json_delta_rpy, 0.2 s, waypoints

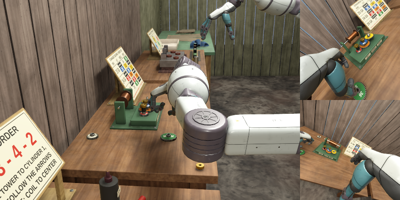R 618 -462 1232, 0 0 -100, 100 0 0, 119, tips 21 -14 152, 30 130 154, 6 130 155. L 796 -69 952, 2 -1 -100, -98 18 -2, 26, tips 24 -26 134, 25 -90 135, 9 -54 93. Camera 427 1154 1483, 31 -89 -34, -95 -32 -4

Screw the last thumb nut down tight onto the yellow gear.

{"right": {"position": {"x": -0.2, "y": 0.0, "z": 0.1}, "rotation": {"roll": -0.1, "pitch": 0.1, "yaw": 0.0}}, "left": {"position": {"x": -34.7, "y": 41.0, "z": -10.0}, "rotation": {"roll": 0.0, "pitch": 1.0, "yaw": 7.0}, "thumb": {"thumb_x": 0.1, "thumb_y": -0.1, "thumb_z": 0.0}, "index": {"index_x": -0.2, "index_y": 0.0, "index_z": -0.1}, "middle": {"middle_x": 0.0, "middle_y": 0.0, "middle_z": 0.1}}}
